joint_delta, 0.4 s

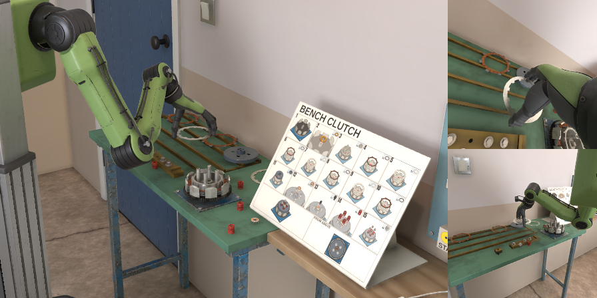R joints -3 28 128 -101 53, 417 -317 103, 1 2 -100, 70 -71 -1, 96, tips 16 -5 125, 22 114 119, 4 115 121, -15 112 118. Torso joints 714. Base. Camera -1193 -1232 844, 82 41 -40, 45 -89 1

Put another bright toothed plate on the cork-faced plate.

R489512510486527494t500505501i500498502m500498500r500498501 B500500500
